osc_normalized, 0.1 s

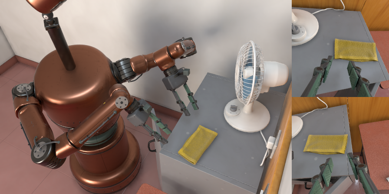R 517 325 899, 39 55 -74, 81 -58 0, 42. L 415 482 901, 60 26 -76, 40 -92 0, 42. Camera 1184 144 1839, -69 13 -71, 27 96 -9

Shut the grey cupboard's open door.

[-0.050, -0.018, -0.016, -0.019, 0.009, 0.014, 0.96, 0.011, 0.047, 0.005, 0.015, -0.039, -0.001, 0.15]
